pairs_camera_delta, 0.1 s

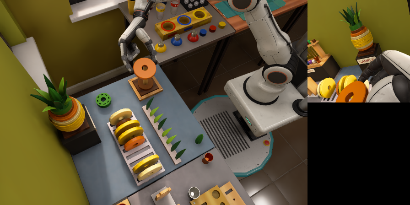R -48 -161 944, 39 91 10, -88 41 -24, 57, tips 21 13 177, 22 119 178, 9 64 89, -15 61 80, -31 59 73. Base. Camera 982, 4 -48 -88

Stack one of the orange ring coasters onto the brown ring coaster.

position x=+2 y=-35 z=+20 rotation rx=-7.2 ry=+2.7 rz=-2.3 grip=-15 thumb thumb_x=+1 thumb_y=+23 thumb_z=-2 index index_x=+2 index_y=-23 index_z=-2 middle middle_x=+0 middle_y=+0 middle_z=+0 ring ring_x=+0 ring_y=+0 ring_z=+0 little little_x=+1 little_y=+0 little_z=+0
